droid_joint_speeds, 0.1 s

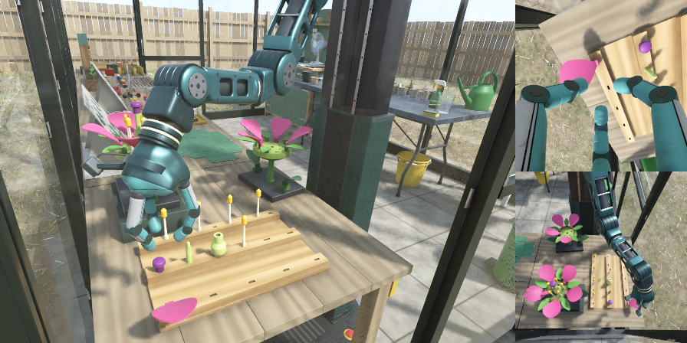R joints -22 30 68 6 -58 168, 576 207 194, 1 -2 -100, -85 -53 0, 37, tips 0 -27 153, 23 13 153, -24 14 153. Torso joints 826. Base. Camera 697 649 509, -53 -74 -41, -83 56 4

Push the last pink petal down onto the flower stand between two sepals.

[0.01, 0.00, 0.09, 0.00, -0.09, 0.00, 0.75, 0.000, 0.000, 0.000, 0.000, 0.000, 0.000, 0.000, 0.000, 0.000, -0.105, 0.000, 0.000, 0.00]
